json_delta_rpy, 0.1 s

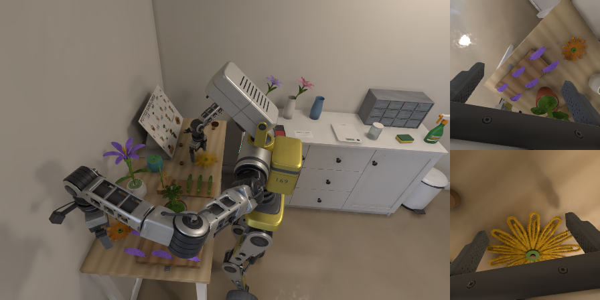R 388 -269 33, 0 0 -100, -27 -96 0, 110. L 440 440 350, 0 0 -100, 64 -76 0, 110. Base. Camera 25 753 1031, 15 -73 -66, -97 -23 4

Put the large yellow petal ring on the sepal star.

{"right": {"position": {"x": 0.7, "y": -0.5, "z": -0.2}}}
